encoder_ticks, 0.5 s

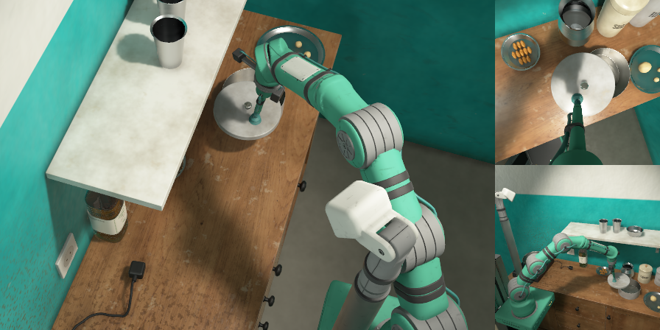R joints -43 43 6 73 -14 56 128, 581 491 119, 12 13 -98, 98 -18 9, 0. Torso joints 595. Camera -495 279 1704, 51 10 -86, 28 -96 5
1560,2538,2116,2878,1892,2681,3502,0,595

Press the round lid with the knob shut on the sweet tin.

1600,2695,2062,2683,1848,2795,3488,0,596
